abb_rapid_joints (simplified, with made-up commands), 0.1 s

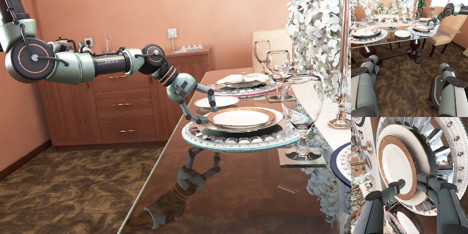R joints -1 10 89 -16 -53 -140, 540 -376 821, 56 -34 -75, -64 39 -66, 24, tips 0 -17 145, 12 23 146, -12 24 146. L joints 12 38 58 107 -85 -11, 504 350 930, 31 -87 -37, -94 -35 2, 126, tips 0 75 145, 12 -74 147, -12 -74 147. Torso joints 806. Camera -81 -1136 1086, 53 81 -26, 81 -57 -11
T_ROB_R: MoveAbsJ [-1.4,9.6,89.3,-15.5,-53.5,-139.9], v10, fine, tool0;
T_ROB_R: g_MoveTo 23.6;
T_ROB_R: Set_thumb [0.0,-17.5,144.8];
T_ROB_R: Set_index [11.5,22.8,145.9];
T_ROB_R: Set_middle [-11.5,23.7,146.0];
T_ROB_L: MoveAbsJ [11.8,38.1,58.1,107.2,-84.8,-11.4], v10, fine, tool0;
T_ROB_L: g_MoveTo 126.1;
T_ROB_L: Set_thumb [0.0,75.2,145.4];
T_ROB_L: Set_index [11.5,-74.1,146.5];
T_ROB_L: Set_middle [-11.5,-74.1,146.5];
Set_torso [806.4];

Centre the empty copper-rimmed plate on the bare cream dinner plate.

T_ROB_R: MoveAbsJ [-2.8,8.8,90.5,-16.8,-53.4,-139.2], v60, fine, tool0;
T_ROB_R: g_MoveTo 29.2;
T_ROB_R: Set_thumb [0.0,-20.1,145.7];
T_ROB_R: Set_index [11.5,22.7,146.6];
T_ROB_R: Set_middle [-11.5,27.3,146.0];
T_ROB_L: MoveAbsJ [11.9,38.1,58.0,107.1,-84.8,-11.4], v10, fine, tool0;
